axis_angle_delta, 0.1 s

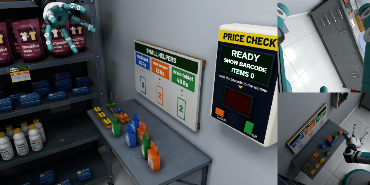R 464 -150 551, 11 -85 -51, -99 -14 3, 158, tips 0 -90 147, 85 -28 147, 53 73 147, -53 73 147, -85 -28 147. Base. Camera 167 -938 663, 54 74 -40, 80 -60 -3

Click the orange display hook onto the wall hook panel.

position: 0.4 0.1 -0.1; rotation: -0.11 0.98 -0.19 0.2
base: 2.8 1.0 0.0
